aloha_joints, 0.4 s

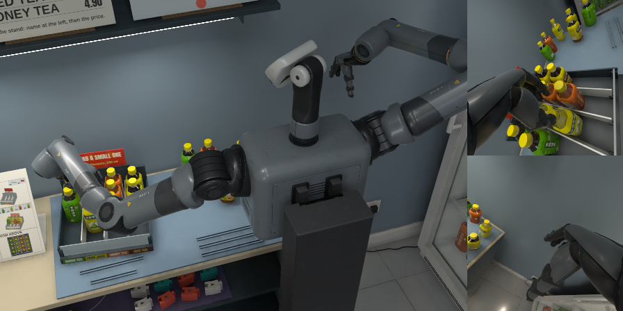R joints 49 130 -42 128 -73 47 -153, 440 -299 497, 0 0 -100, 100 -1 0, 96, tips 17 -13 122, 29 106 123, 6 107 125, -18 107 121. L joints 15 54 6 66 86 -82 -74, 517 538 205, 2 0 -100, -59 81 -1, 40, tips 17 -18 123, 26 -75 125, 6 -74 125, -13 -42 61. Torso joints 917. Camera -858 415 1476, 73 -19 -66, -28 -96 -3
[0.254, 0.946, 0.109, 1.157, 1.494, -1.425, -1.287, 0.41, 0.017, -0.018, 0.123, 0.026, -0.075, 0.125, 0.006, -0.074, 0.125, -0.013, -0.042, 0.061, 0.847, 2.272, -0.740, 2.235, -1.278, 0.820, -2.664, 1.00, 0.017, -0.013, 0.122, 0.029, 0.106, 0.123, 0.006, 0.107, 0.125, -0.018, 0.107, 0.121, 0.917]

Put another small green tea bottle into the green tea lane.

[0.158, 0.898, 0.061, 1.476, 1.504, -1.489, -1.253, 0.42, 0.017, -0.018, 0.123, 0.026, -0.076, 0.125, 0.006, -0.075, 0.125, -0.013, -0.041, 0.066, 0.848, 2.274, -0.743, 2.236, -1.277, 0.818, -2.666, 1.00, 0.017, -0.013, 0.122, 0.029, 0.106, 0.124, 0.006, 0.107, 0.125, -0.018, 0.107, 0.121, 0.917]
